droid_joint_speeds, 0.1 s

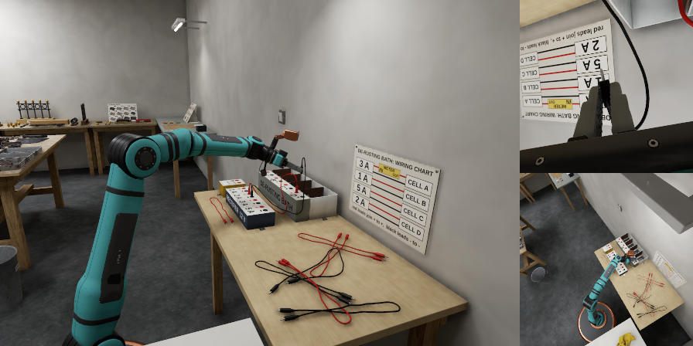R joints -20 14 87 -68 52 77, 927 137 247, 76 -50 -41, 50 86 -13, 11. Camera 77 -890 619, 51 81 -28, 85 -53 1

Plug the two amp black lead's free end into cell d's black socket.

[0.02, 0.12, 0.18, -0.33, -0.16, 0.59, 1.00]
